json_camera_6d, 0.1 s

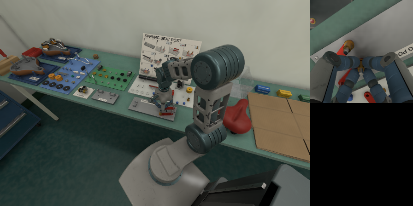R 48 20 793, 0 61 79, 5 -79 61, 13, tips 0 -17 156, 16 0 157, 0 15 157, -16 0 157. Camera 1465, 0 -61 -79
{"arm": {"position": [0.048, 0.020, 0.793], "rotation": [-0.999, -0.038, 0.031, 0.049, -0.791, 0.609], "gripper": 0.013, "thumb": [0.000, -0.017, 0.156], "index": [0.016, 0.000, 0.157], "middle": [0.000, 0.015, 0.157], "ring": [-0.016, 0.000, 0.157]}}

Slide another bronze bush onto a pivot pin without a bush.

{"arm": {"position": [0.049, 0.020, 0.793], "rotation": [-0.999, -0.038, 0.031, 0.049, -0.791, 0.609], "gripper": 0.017, "thumb": [0.000, -0.019, 0.157], "index": [0.019, 0.000, 0.157], "middle": [0.000, 0.019, 0.157], "ring": [-0.019, 0.000, 0.157]}}
